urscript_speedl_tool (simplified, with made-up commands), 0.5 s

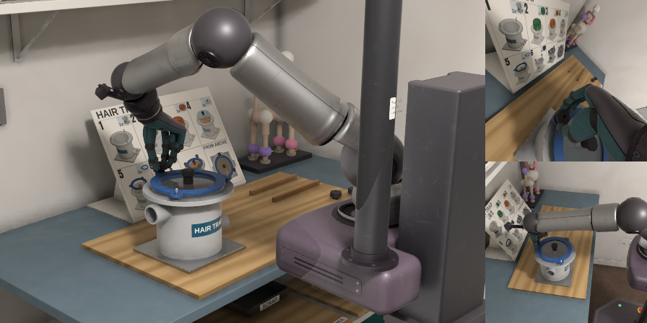R -181 488 1573, 0 100 0, 52 0 85, 21, tips 15 28 124, 23 65 125, 7 63 125, -10 42 56, -22 42 51. Base. Camera 685, 0 29 96, 100 0 0

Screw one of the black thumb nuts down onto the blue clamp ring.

speedl(in_tool([-0.001, -0.002, 0.001, -0.01, 0.01, 1.93]), a=5)
rq_move(239)
set_thumb([0.002, -0.002, -0.001])
set_index([-0.002, -0.002, -0.001])
set_middle([0.000, 0.000, 0.000])
set_ring([0.000, 0.000, 0.000])
set_little([0.000, 0.000, 0.000])
set_base([0.000, 0.000, 0.000])
